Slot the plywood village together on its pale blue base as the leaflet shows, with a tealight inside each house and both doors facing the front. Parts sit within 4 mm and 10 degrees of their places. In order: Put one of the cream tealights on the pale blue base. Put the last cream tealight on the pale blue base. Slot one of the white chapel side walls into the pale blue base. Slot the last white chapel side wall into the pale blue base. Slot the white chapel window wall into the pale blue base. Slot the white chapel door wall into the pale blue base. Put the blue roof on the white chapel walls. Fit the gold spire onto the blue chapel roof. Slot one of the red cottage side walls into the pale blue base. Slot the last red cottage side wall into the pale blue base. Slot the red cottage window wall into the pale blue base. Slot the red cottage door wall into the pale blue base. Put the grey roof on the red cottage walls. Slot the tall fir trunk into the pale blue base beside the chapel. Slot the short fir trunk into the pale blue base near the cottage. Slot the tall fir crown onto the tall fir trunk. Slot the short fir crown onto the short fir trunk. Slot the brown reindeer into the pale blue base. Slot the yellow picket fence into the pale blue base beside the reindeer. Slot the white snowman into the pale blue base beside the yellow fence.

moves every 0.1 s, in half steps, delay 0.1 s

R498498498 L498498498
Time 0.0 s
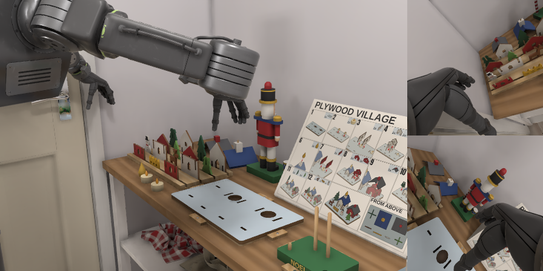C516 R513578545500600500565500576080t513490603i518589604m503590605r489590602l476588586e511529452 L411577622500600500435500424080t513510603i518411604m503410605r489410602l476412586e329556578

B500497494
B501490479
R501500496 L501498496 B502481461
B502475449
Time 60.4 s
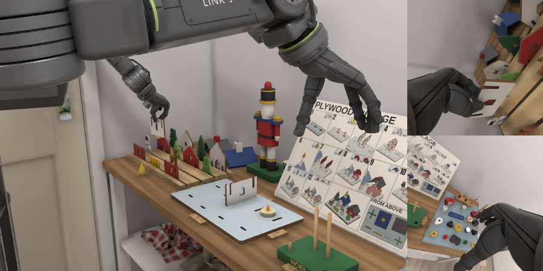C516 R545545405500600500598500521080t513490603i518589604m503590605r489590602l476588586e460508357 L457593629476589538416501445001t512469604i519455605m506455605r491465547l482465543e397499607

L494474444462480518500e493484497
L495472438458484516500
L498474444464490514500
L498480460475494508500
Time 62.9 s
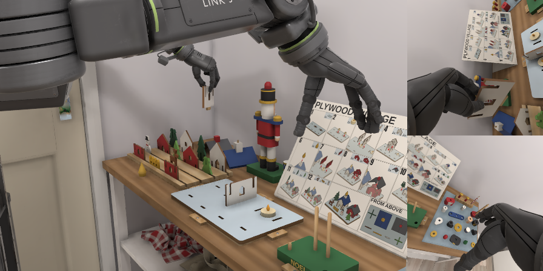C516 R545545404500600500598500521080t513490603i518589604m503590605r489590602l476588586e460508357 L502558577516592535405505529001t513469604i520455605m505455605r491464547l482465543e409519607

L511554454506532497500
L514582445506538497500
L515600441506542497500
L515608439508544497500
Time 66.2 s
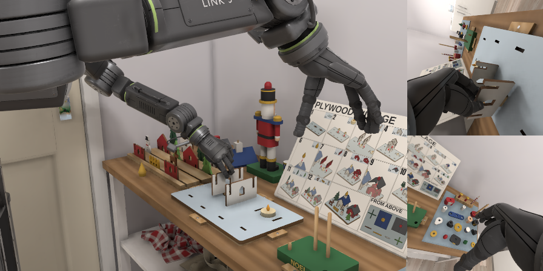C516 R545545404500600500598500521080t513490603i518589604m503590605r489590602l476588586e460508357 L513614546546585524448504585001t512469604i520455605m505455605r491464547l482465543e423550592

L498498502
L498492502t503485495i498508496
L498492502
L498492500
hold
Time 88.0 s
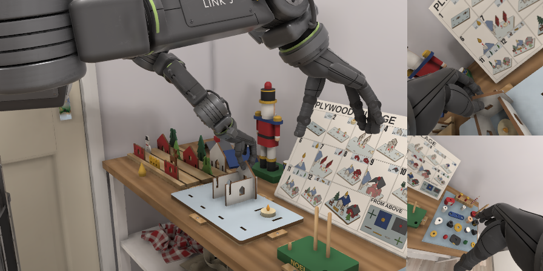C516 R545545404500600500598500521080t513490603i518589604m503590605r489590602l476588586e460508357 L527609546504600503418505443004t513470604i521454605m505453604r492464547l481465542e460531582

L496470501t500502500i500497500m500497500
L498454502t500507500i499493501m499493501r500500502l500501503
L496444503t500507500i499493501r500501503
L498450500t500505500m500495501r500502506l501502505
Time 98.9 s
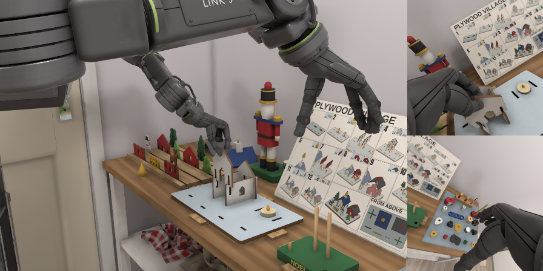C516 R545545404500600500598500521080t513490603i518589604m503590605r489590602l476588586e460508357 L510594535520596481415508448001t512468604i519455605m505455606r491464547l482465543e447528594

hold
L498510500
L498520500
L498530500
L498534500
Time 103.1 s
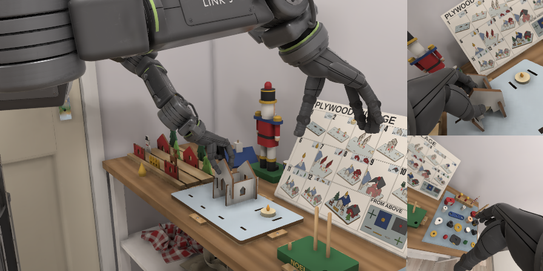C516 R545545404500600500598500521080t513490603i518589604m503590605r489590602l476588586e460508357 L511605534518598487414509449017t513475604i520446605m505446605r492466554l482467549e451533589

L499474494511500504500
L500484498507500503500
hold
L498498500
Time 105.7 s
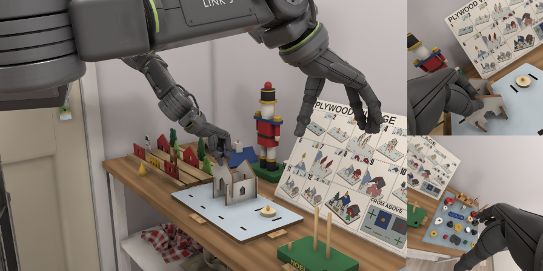C516 R545545404500600500598500521080t513490603i518589604m503590605r489590602l476588586e460508357 L510601534517597483416505447000t512468604i515455604m505456605r492466550l482466545e449531591

Lt503471485r500499498l500499499
hold
L498500500
hold
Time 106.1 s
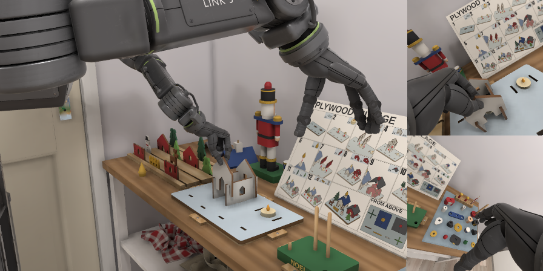C516 R545545404500600500598500521080t513490603i518589604m503590605r489590602l476588586e460508357 L510601535517597481416504446000t512468604i515455604m505456605r492465548l482465543e448531592

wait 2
L498502500
L498506500
L498506500t502471485m498516490r500499499
L500506498
hold
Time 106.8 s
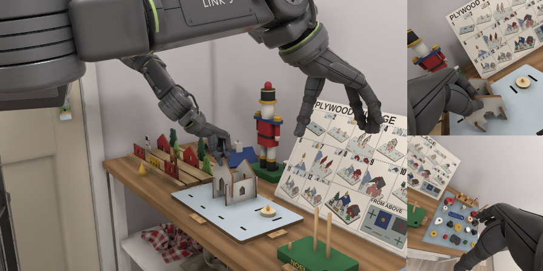C516 R545545404500600500598500521080t513490603i518589604m503590605r489590602l476588586e460508357 L511601534518597481416505446000t512468604i515455604m505456605r492465547l482465543e448531591

L498506500
L495506505
L491506509
hold
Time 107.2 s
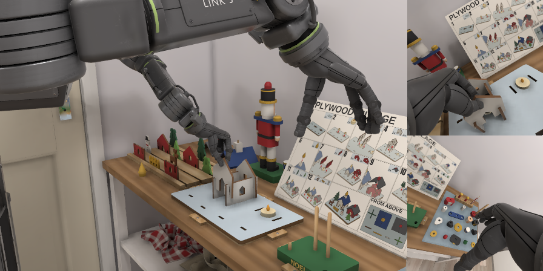C516 R545545404500600500598500521080t513490603i518589604m503590605r489590602l476588586e460508357 L511602534518596481416505446000t512468604i515455604m505456605r492465547l482465543e449531591

Lt501471485i502515493r499499500
L496508503
L498508500
Li501514494
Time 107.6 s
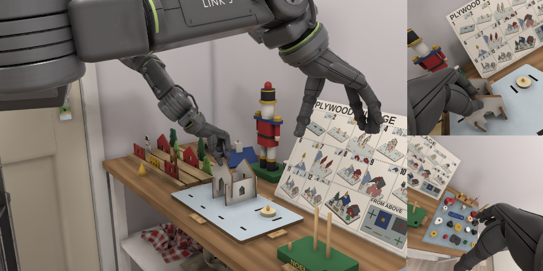C516 R545545404500600500598500521080t513490603i518589604m503590605r489590602l476588586e460508357 L510602535518597481416504446000t512468604i516455604m506456605r491464547l482465543e448531592

hold
L498502500
Lt501471485i502515493
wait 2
L498512500
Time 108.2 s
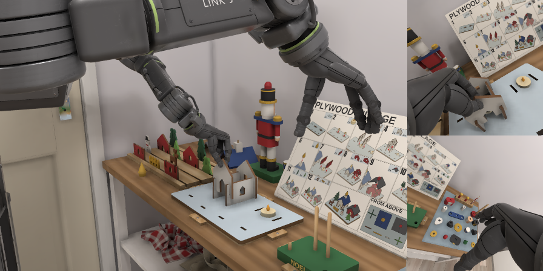C516 R545545404500600500598500521080t513490603i518589604m503590605r489590602l476588586e460508357 L510602535518597481416504446000t511468604i515456605m505456605r491464547l482465543e448532591

L496522501e505504495
L496528501
L498530502
L498526502t500471485i501514493m498517489
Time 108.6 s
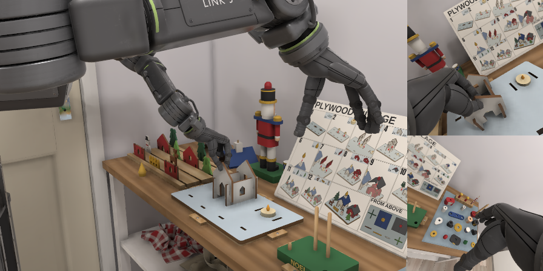C516 R545545404500600500598500521080t513490603i518589604m503590605r489590602l476588586e460508357 L510605535518597481416505446000t511468604i515456605m506456605r491464547l482465543e449532591

L496522503
L496516503i500512494
Lt500471485i497504499
Li497503499
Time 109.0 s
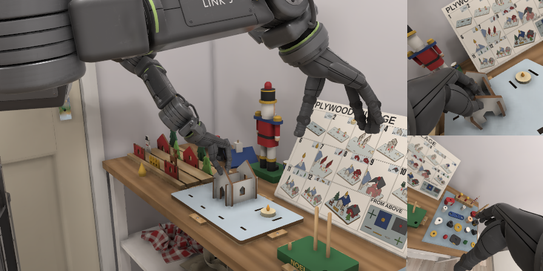C516 R545545404500600500598500521080t513490603i518589604m503590605r489590602l476588586e460508357 L510608535518596481416505446000t512468604i521456605m505456605r491464547l482465543e449534590

Li498507497
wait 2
L498506502t500485494i499504498m499509495
L498504502t500499500i500500501m500501500
L498500502t500501500i500499500m500499500
L498496502t500501500i500498500m500499500
L498480500t500501499i500498499m500498499
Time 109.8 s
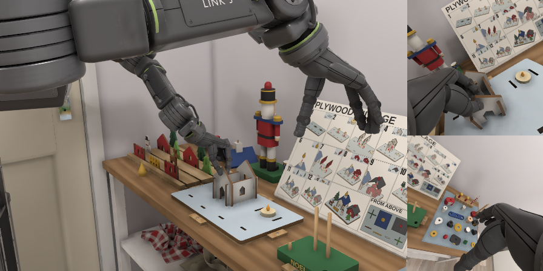C516 R545545404500600500598500521080t513490603i518589604m503590605r489590602l476588586e460508357 L510608535518597481416504446003t512470605i521454606m505454605r491464547l482465543e449534590

L496464501t500502500i500497500m500497500
L496450501t500508500i500492500m500491500r500502502l500500501
L498446500t501507500r501502503l501502503
L498460500t501505500i499494500r500501505l500502504
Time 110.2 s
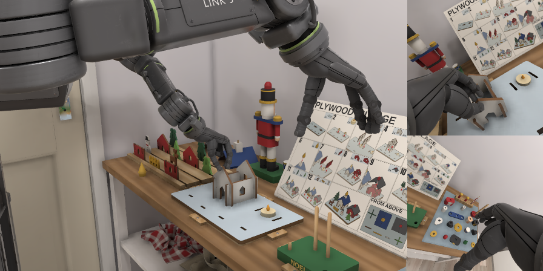C516 R545545404500600500598500521080t513490603i518589604m503590605r489590602l476588586e460508357 L510604535517597481416504446010t511473604i521450605m505450605r491464547l482465543e448532591

L498478500t501501500r500501504l500501502
Ll500500502
Lr500500502
Lr500500502
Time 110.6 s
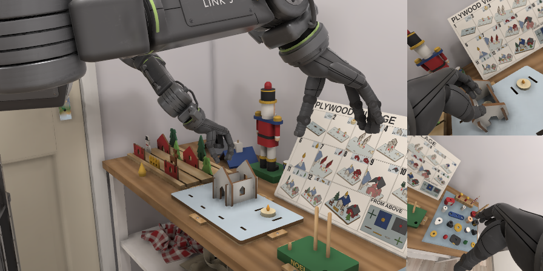C516 R545545404500600500598500521080t513490603i518589604m503590605r489590602l476588586e460508357 L510599535517597481416504446020t512477604i520444605m505444605r491466552l481467547e448530592

Ll501500501
L500494516500502500500t500506500i500494500m500494500r500500502l501500501e497486507
L507488544502504502500t500510500i500490500m500490500l500500501e487472518
L514488577505504503500l500500502
L520496604507506505500t500506500m500494500
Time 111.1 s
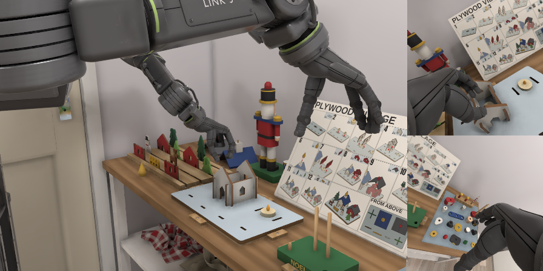C516 R545545404500600500598500521080t513490603i518589604m503590605r489590602l476588586e460508357 L511598537517597481415504447029t512482604i520439605m505440605r491466555l482467549e447528594

L523504622507506505500i500498500
L524510630509508505500e456468531
L522512632509508507500e465470524
L524512632509508507500e474472518
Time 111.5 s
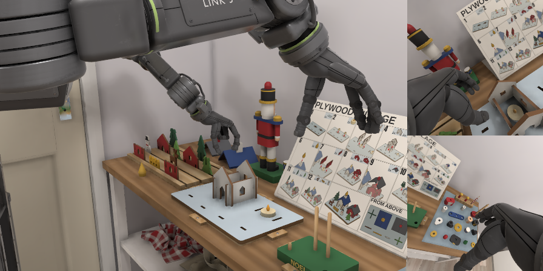C516 R545545404500600500598500521080t513490603i518589604m503590605r489590602l476588586e460508357 L515599558513598485413504451041t512487604i520434605m505434605r491466555l482467550e438521600

L524512632509508507500e482476513
L524510632509508505500e491482507
L524510632509508505500e497482505
L524512632509508505500
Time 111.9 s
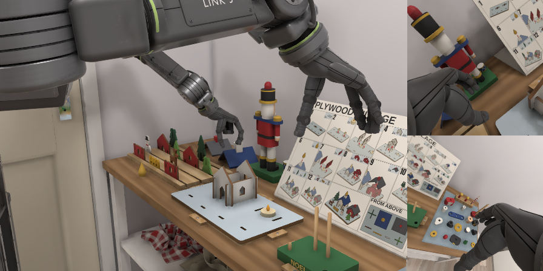C516 R545545404500600500598500521080t513490603i518589604m503590605r489590602l476588586e460508357 L519601580508599489411502455041t512487604i520434605m505434605r491466555l482467550e436517602

L524512632509508507500
L524512632511508506500
L524510632511508506500
L526508632511508504500e543508477
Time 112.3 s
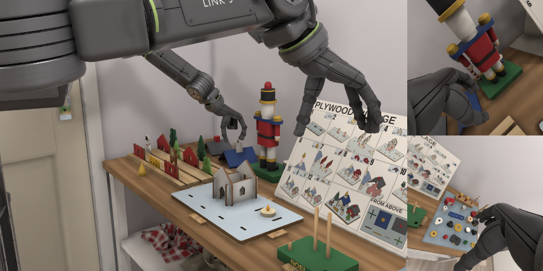C516 R545545405500600500598500521080t513490603i518589604m503590605r489590602l476588586e460508357 L522604602503600493408500460041t512487604i520434605m505434605r491466555l482467550e440516601

L524514620510506502500e540534474
L521524600509506503500
L512530569506504501500
hold
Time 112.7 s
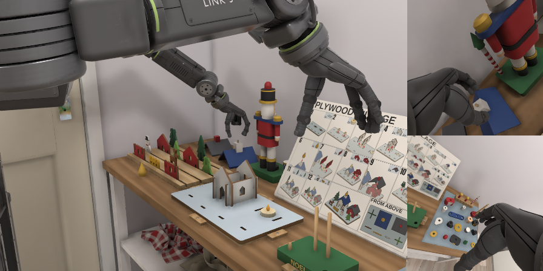C516 R545545404500600500598500521080t513490603i518589604m503590605r489590602l476588586e460508357 L526606620501600498407500463041t512487604i520434605m505434605r491466555l482467550e444520598

L500512512
L498504502
hold
hold
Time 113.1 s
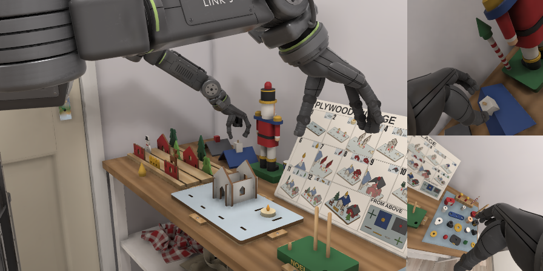C516 R545545405500600500598500521080t513490603i518589604m503590605r489590602l476588586e460508357 L527609625500600499407500464041t512487604i520434605m505434605r491466555l482467550e446525595

hold
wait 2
L497498496
L497498494
hold
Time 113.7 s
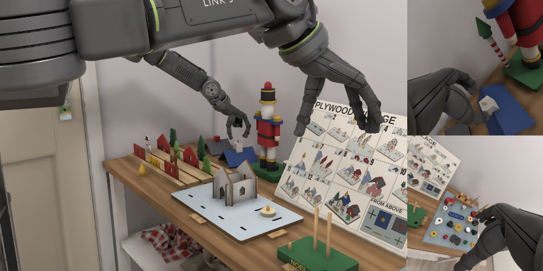C516 R545545405500600500598500521080t513490603i518589604m503590605r489590602l476588586e460508357 L527609625500600499407500464041t512487604i520434605m505434605r491466555l482467550e446525595

hold
L496498499
hold
hold
L496514499
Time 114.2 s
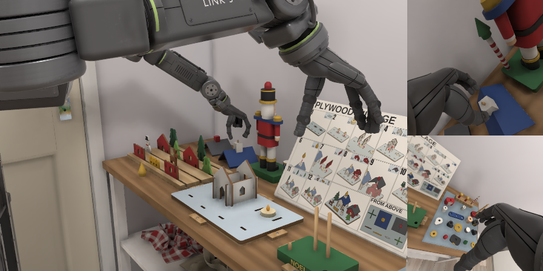C516 R545545404500600500598500521080t513490603i518589604m503590605r489590602l476588586e460508357 L527609625500600499407500464041t512487604i520434605m505434605r491466555l482467550e446524595

L496528499502500502500
L498540498
L498538498
L498528498
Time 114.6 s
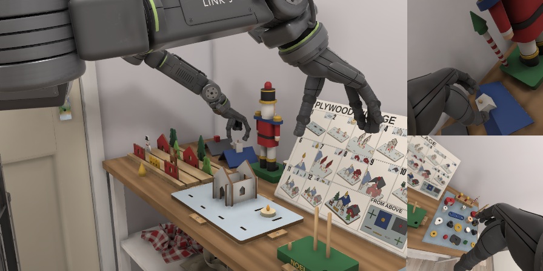C516 R545545404500600500598500521080t513490603i518589604m503590605r489590602l476588586e460508357 L527613625500600500407500464041t512487604i520434605m505434605r491466555l482467550e447528594

hold
hold
hold
hold
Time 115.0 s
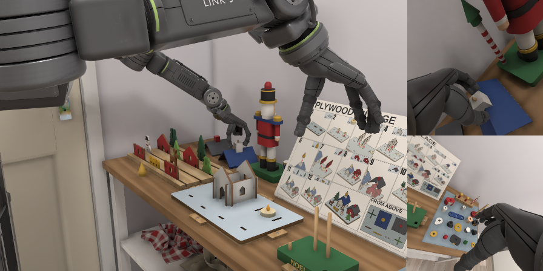C516 R545545404500600500598500521080t513490603i518589604m503590605r489590602l476588586e460508357 L527616625500600500407500464041t512487604i520434605m505434605r491466555l482467550e448531591

Lt500496500i500503500m500503500
Lt500494500i500505500m500505500
hold
Lt500495500i500505500m500505500
Lt500496500i500505500m500505500
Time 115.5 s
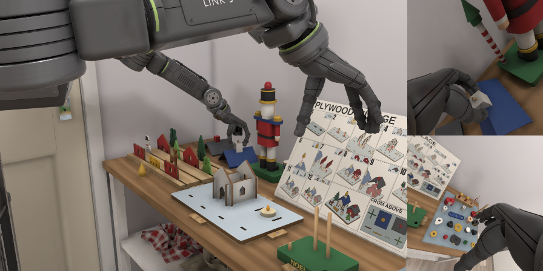C516 R545545404500600500598500521080t513490603i518589604m503590605r489590602l476588586e460508357 L527617625500600500407500464031t512482605i520439605m505438605r491466555l482467550e448531591

Lt500496500i500505500m500505500
Lt500496500i500505500m500505500
Lt500496500i500505500m500505500
Lt500500499i500503500m500505500
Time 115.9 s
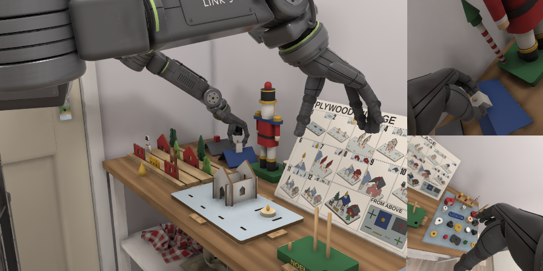C516 R545545404500600500598500521080t513490603i518589604m503590605r489590602l476588586e460508357 L527617625500600500407500464022t512479605i520444606m505444605r491466555l482467550e448531591

Lt500497499i500501499m500501499
Lt501491498i499503499m500502499r500500499l500500499
Lt501486497i499504499m500503498r500500497l501500498
L498496498i499505499m500504498
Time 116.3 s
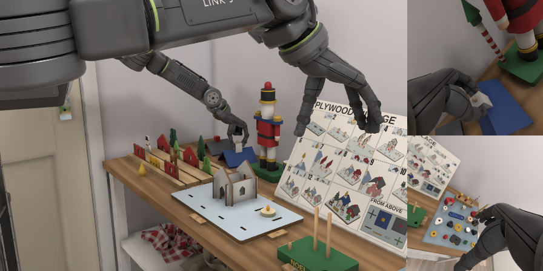C516 R545545404500600500598500521080t513490603i518589604m503590605r489590602l476588586e460508357 L527617625500600500407500464021t513478604i520445605m505445605r491466555l482467550e448531591

L498486498t501488497i499506498m500506498l501500498
L498474498i499507498r500500498l501500498
L498460498r500500498
L498454498t501488497r500500498l500500498
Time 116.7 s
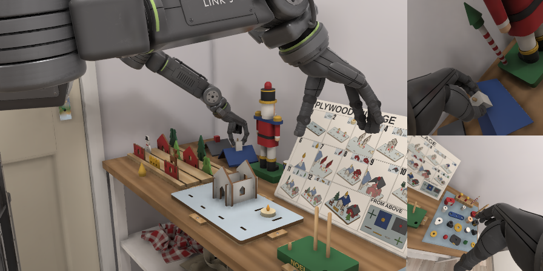C516 R545545405500600500598500521080t513490603i518589604m503590605r489590602l476588586e460508357 L527614625500600500407500464019t513477604i519445605m506445605r492466552l483467547e448530592

L496462499
Lr500500498l500500498
hold
L498496498
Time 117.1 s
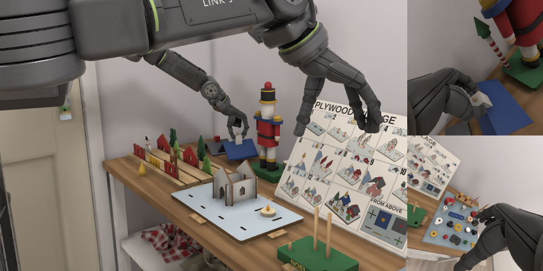C516 R545545404500600500598500521080t513490603i518589604m503590605r489590602l476588586e460508357 L527609625500600500407500464019t513477604i519445605m506445605r492466550l482467545e446524595

Lr500499498l500499499
hold
L493482493
L481458481500498500500
L467430471
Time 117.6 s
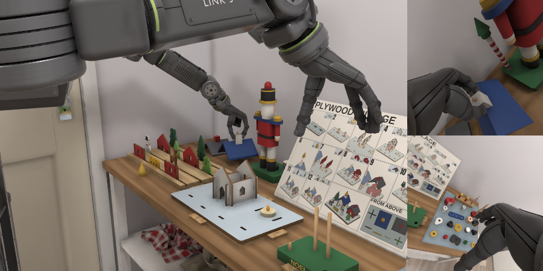C516 R545545405500600500598500521080t513490603i518589604m503590605r489590602l476588586e460508357 L526609625499600500407500464019t513477604i519445605m506445605r492466548l482466544e446524596

L457408460500496498500i500506499r500499499l500499499
L450396453
L448390449500496500500
L443402442500494500500
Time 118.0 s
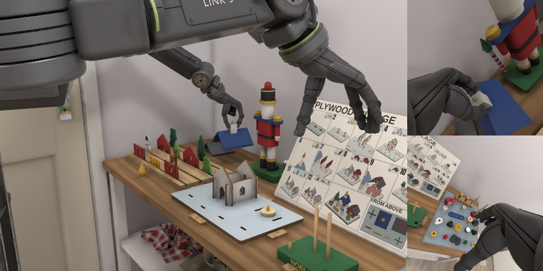C516 R545545405500600500598500521080t513490603i518589604m503590605r489590602l476588586e460508357 L521596619500600500407500462019t513477604i520445606m506445605r492465547l482465543e436512603

L435426431498494500500
L438454412498494500500
L456476395498494500500
L480490382500494500500
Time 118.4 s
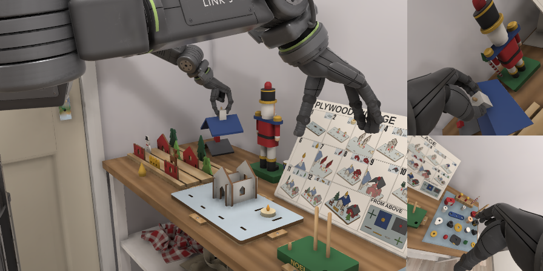C516 R545545405500600500598500521080t513490603i518589604m503590605r489590602l476588586e460508357 L510582606500600500409500459019t513477604i520445606m506445605r492465547l482465543e420507607

L501496376500492502500
L513498373500492502500e563502486
L519498372498492500500e580500478
L519498374500494500500
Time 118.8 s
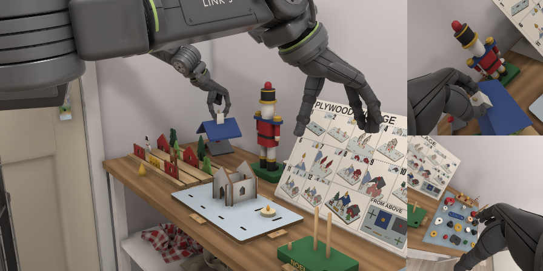C516 R545545405500600500598500521080t513490603i518589604m503590605r489590602l476588586e460508357 L510582588500600501410500455019t513477604i520445606m506445605r492465547l482465543e425508606

L517498374500494500500
L517500374500494500500e593508460
L517502374498492500500e598504451
L516508382498492500500e595506445
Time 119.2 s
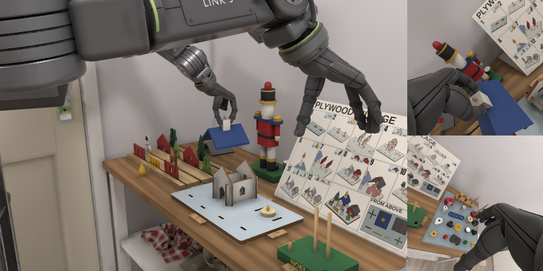C516 R545545404500600500598500521080t513490603i518589604m503590605r489590602l476588586e460508357 L514582565500600501413500451019t513477604i520445606m506445605r492465547l482465543e444509599

L514518395e586514442
L512532409500496500500e574524444
L509542428e561532448
L507548442e548536454
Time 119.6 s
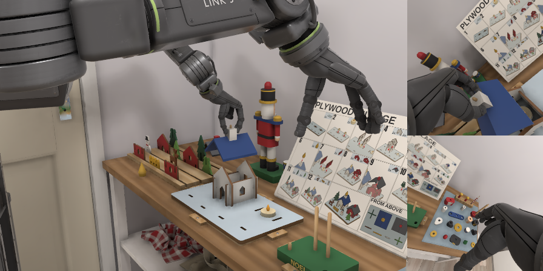C516 R545545404500600500598500521080t513490603i518589604m503590605r489590602l476588586e460508357 L517584549499600500414500449019t513477604i520445606m506445605r492465547l482465543e454510593

L504550457500498498500e538532460
L503540469e528524469
L500526484e515518481
hold
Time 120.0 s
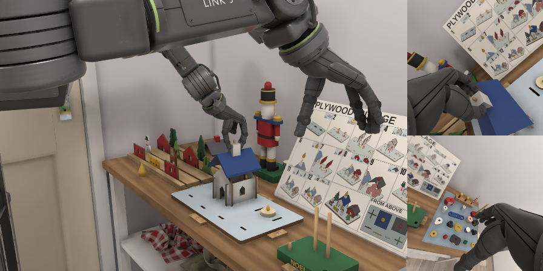C516 R545545404500600500598500521080t513490603i518589604m503590605r489590602l476588586e460508357 L519592540500600500415500447019t513477604i520445606m506445605r492465547l482465543e461515586

hold
hold
hold
hold
hold
